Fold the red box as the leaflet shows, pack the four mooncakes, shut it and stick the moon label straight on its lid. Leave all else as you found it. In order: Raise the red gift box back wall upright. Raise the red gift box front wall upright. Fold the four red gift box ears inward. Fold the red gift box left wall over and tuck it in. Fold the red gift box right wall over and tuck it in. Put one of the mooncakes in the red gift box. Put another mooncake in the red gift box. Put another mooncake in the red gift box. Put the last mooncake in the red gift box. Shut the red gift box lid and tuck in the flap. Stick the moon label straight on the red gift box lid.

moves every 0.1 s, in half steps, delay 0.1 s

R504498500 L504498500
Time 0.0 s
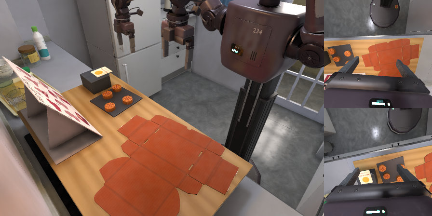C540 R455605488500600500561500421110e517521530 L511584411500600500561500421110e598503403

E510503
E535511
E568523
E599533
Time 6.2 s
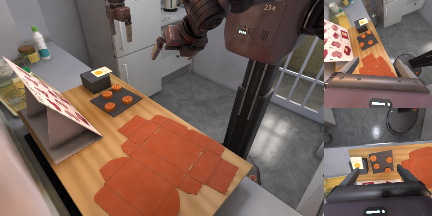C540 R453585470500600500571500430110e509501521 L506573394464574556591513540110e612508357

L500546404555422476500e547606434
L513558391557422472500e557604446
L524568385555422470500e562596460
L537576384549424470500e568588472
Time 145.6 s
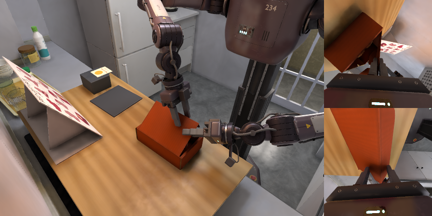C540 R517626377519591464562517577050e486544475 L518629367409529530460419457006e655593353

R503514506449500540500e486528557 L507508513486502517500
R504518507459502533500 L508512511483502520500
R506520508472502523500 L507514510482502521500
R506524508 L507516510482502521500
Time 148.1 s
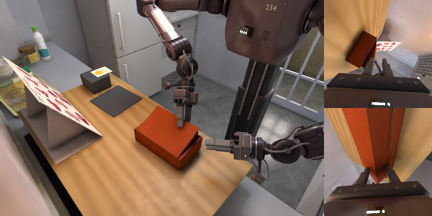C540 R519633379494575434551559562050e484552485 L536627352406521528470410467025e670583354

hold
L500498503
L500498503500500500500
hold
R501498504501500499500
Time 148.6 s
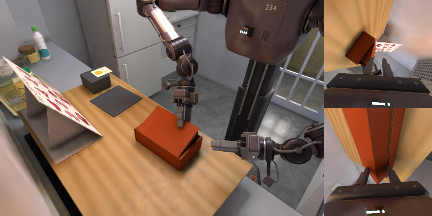C540 R519633379494575434551559562050e484552485 L538624349407523529466413463025e672580353

R510490516507500493500
R517486525513500490500
R514504525513500490500
R508528523511500492500
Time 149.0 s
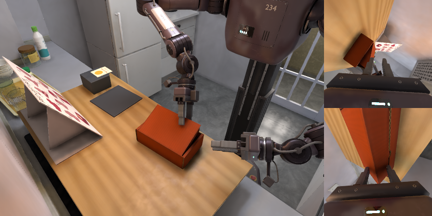C540 R521632382498579439554552566050e484551485 L538624349407523529466413463025e672580353

R504542518513500490500
R501540510513500490500e501508482
R500532506e501506484
R499524504
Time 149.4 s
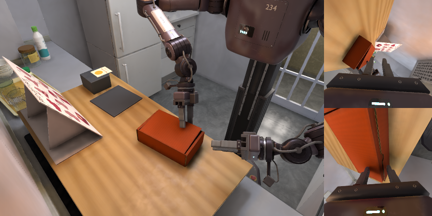C540 R522639385503584445557543570050e484552484 L538624349407523529466413463025e672580353

R501512504
R501506504501500499500
hold
hold
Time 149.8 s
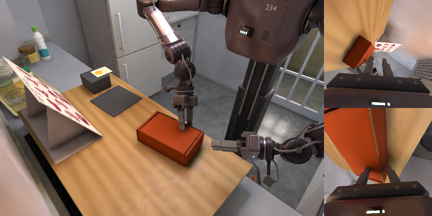C540 R522642385504584445557543570050e484553483 L538624349407523529466413463025e672581353

R501474504501500499475 L492498508493506493476
R496444510501502501500 L484496513484512487500
R470434533492508514500 L480494514482516487500
R443448565482514527500e499482598 L483496517483516486500
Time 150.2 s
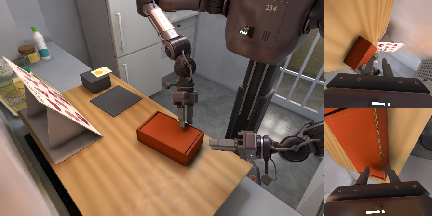C540 R522636385503584446557543570050e484551485 L536624350410529532461413469023e670580351

R425466589473516535500e508502636 L483492517483514486500e459490479
R418480599469518540500e527520657 L483494517483512486500
R429490588473518535500e540536644 L486498514486512486500
R441488574477516531500e551536619 L487492507487510490500
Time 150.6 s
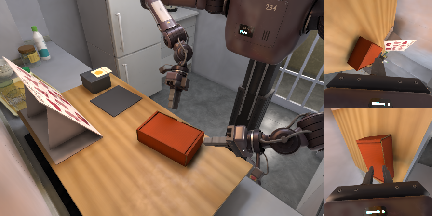C540 R505628405473568431550570551025e489553520 L532623354418544537448415487000e661578347

R445492566480514528500e551530593 L490498504489508492500
R442490569480514531500e545522568 L492498506489510492500
R439488572479516533500e534516545 L490498507490510490500
R436488578479516533500 L489498508490510490500
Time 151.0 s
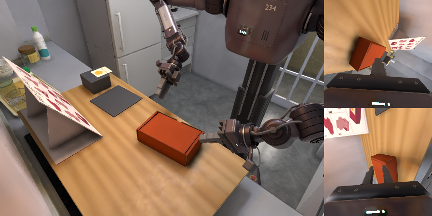C540 R492625420453549427537586534025e499558537 L529623355425553539442419498000e654577344

R428486589475518537500 L486496508486512489500
R418486602472520540500 L484494510483512486500
R418490607476516535500 L484496513483514486500
R419496606483512525500 L483494511483514486500
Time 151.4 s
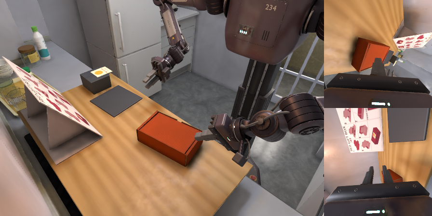C540 R478623438435525428519597516025e501558540 L526622356433563539436424510000e647575343

R421506602490508513500 L484494510483514486500
R422512598 L486494508483514486500
R424516596500500500500 L486496508483514486500
R425516595504500499500 L484494510483514486500
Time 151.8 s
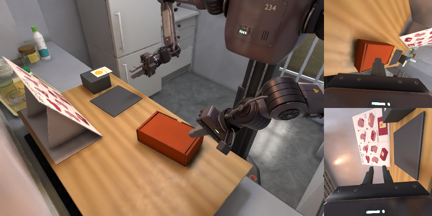C540 R457625463429511431508599507025e507552547 L522621359446576537430435529000e632569341

R425518595 L486494508483514486500
R422516595503502497500 L486494508483516486500
R424516593 L486494508483514486500e439460507
R426516593503500497500 L486494508482514487500e441450508
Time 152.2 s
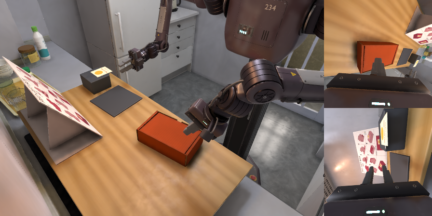C540 R439629484429514431510599509025e509551549 L517620361459585532427448545000e619562341

R445526572503500497500 L487494507482514487500e439450513
R466538545 L487492507484514487500e438450517
R486530520 L494494503490510490500e458466517
R497510506
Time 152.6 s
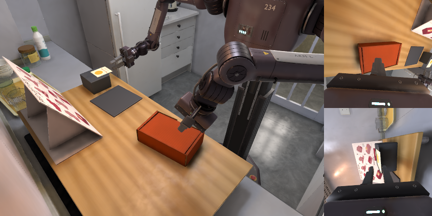C540 R428636498430516431511599511025e504557544 L514619362470592524428462558000e608553344

hold
hold
R504496499 L504498501
hold
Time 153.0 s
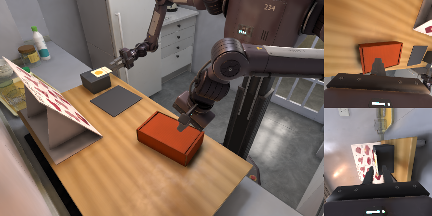C540 R428636498429515431511599511025e504557544 L514619362471593524428463559000e608552344

L499500501
R503500497 L499502499
L500500497
hold
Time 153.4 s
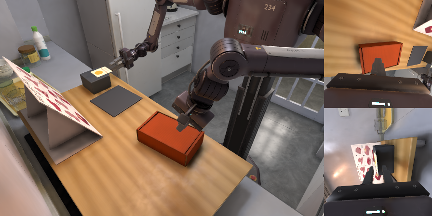C540 R428636498429516431511599511025e504557544 L513619362471593524428463559000e607553345

hold
hold
R493498490
R484500479500502500500
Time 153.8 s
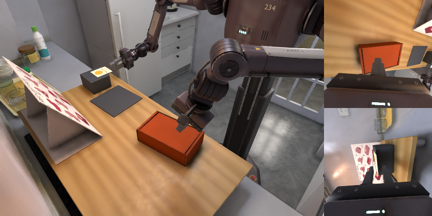C540 R428636498429516431511599511025e504557544 L513619362471593524428463559000e607553345

R483498477 L503500500
R484498482
R486496483
R487496484
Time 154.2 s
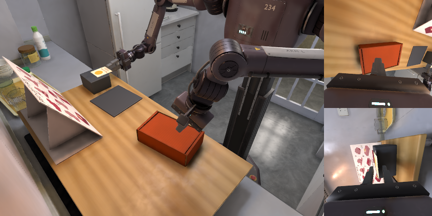C540 R424637493429515432511599511025e503558543 L513620362471593524428463559000e607553345

R494496492
R500498497
hold
hold
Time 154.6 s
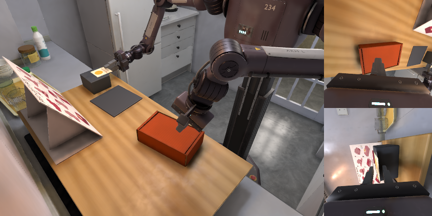C540 R422637491429516432511599511025e502558542 L513620362471593524428463559000e607553345

hold
hold
hold
R506496500
hold
hold
hold
R503498500500500500475
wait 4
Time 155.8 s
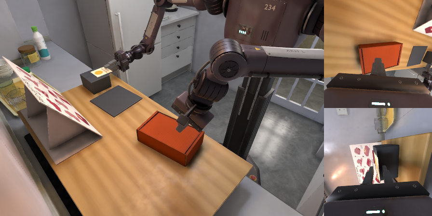C540 R422637491429516432512599511025e503558542 L513620362471593524428463559000e607553345

hold
hold
hold
R504492501
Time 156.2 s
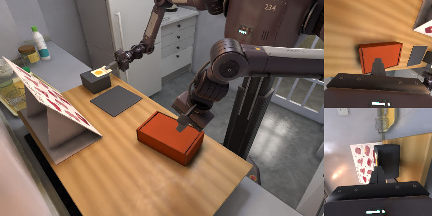C540 R422636491429515432511599510000e503558542 L513619362471593524428463559000e607553345

R507474501
R517454489503500497500
R535444462508500492500
R552446431511498489500
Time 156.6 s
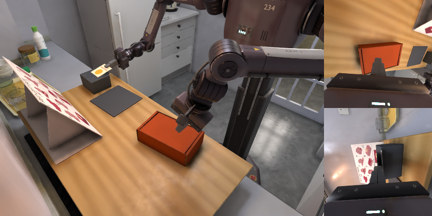C540 R423632490429517432512599512000e506553546 L513620362472593524428463559000e607553345

R565460409510496490500
R572480400507494493500
R578496397503494497500
R581504397500492500500
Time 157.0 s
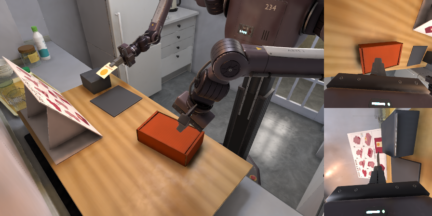C540 R436623472432527432519596519000e514545553 L514619362471593524428462559000e607553345

R582504398499492501500
R583504397499492501500
R583504397496492501500
R583502397496492501500
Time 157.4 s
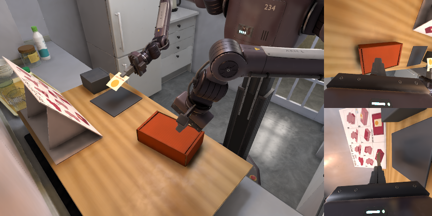C540 R456624446436526428517597519000e506552546 L513619362471593524428463559000e607553345

R583504397499492501500
R582504398499492501500
R582504398499492501500
R582504398499492501500e463566415
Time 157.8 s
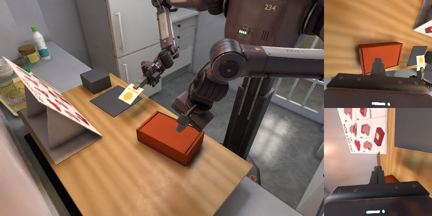C540 R471625426440524424515597519000e499562537 L513620362471593524428463559000e607553345

R583502397499492501500e470568405
R582504401497492503500e482570402
R579508412497494503500e494568407
R572510428497496503500e506564415
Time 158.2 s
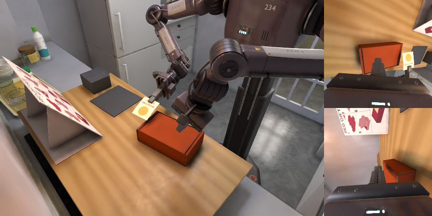C540 R489627404444523420513597519000e493578517 L513620362471593524428463559000e607553345

R564512448494498503500e514558429
R557514463493498504500e520552441
R552516470493498504500e527550451
R538512479496500504500e525540469
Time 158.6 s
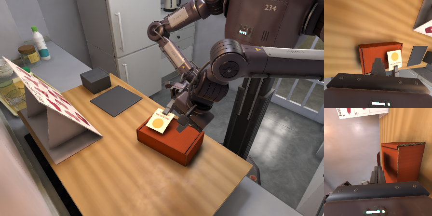C540 R504630390445518418510598515000e497594498 L513620362471593524428463559000e607553345

R518504490
hold
hold
hold
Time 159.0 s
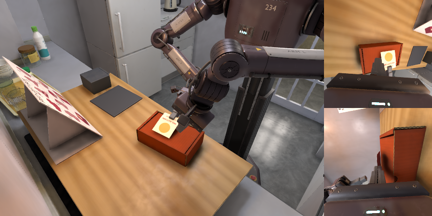C540 R507632387445516418509599513000e499597497 L513619361471593524428462559000e607553345

hold
hold
R500500503
hold
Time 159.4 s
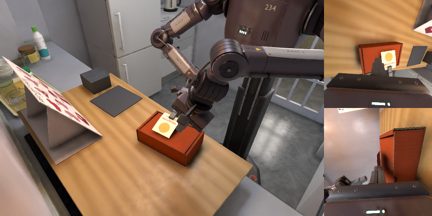C540 R507632388445516418509599513000e499596497 L513620362471593524428462559000e607553345

hold
hold
R504500501 L483506517500496500500e477488508
R506504500e508510506 L463516534500492500500e460490520
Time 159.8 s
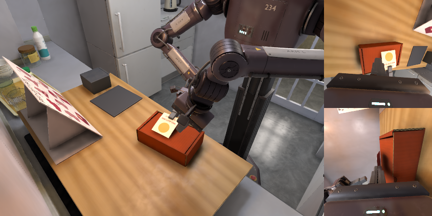C540 R507632388445516418509599514000e499597497 L512620363471593524428462558000e606551345

R504506501e513512507 L449520545499490501500e446504528
R503506503e510510504 L443524548499490501500
R503508500e507508501 L452530542500492500500
R503508500e506506497 L463534531500494500500
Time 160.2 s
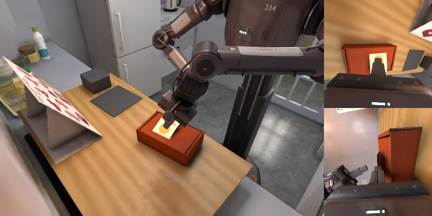C540 R507634388445516418509599513000e502599499 L500626372470593522424463553000e595553352

R504510501e504504496 L475540520
R506510500 L484542513
R504506499 L494536508
R503502500 L499528504
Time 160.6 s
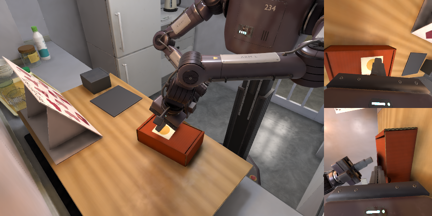C540 R507636388445516418509599513000e502600499 L495635376469593521423463552000e590558356

L503522500
L504516499
L504508501
hold
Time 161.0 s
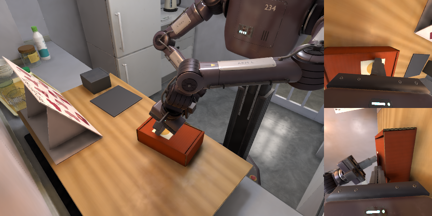C540 R507636388445516418509599513000e502600499 L495638376469593521423463552000e590559356

hold
hold
hold
R506498500
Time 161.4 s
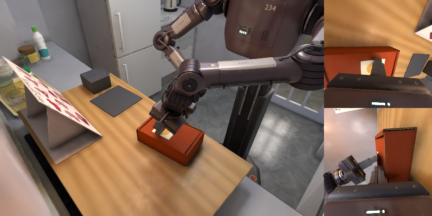C540 R507636388445516418509599513000e502600499 L495639376469593521423463552000e590560356

hold
hold
R506496500500500500513
hold
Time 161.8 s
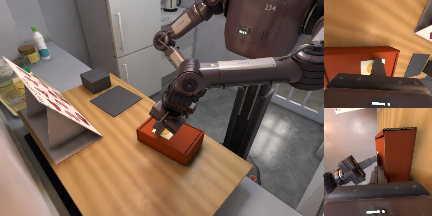C540 R507636388444516418509599513000e502600498 L495639376469593521423463552000e590559356

R506494500
hold
R503496500
R503494503 L503502500
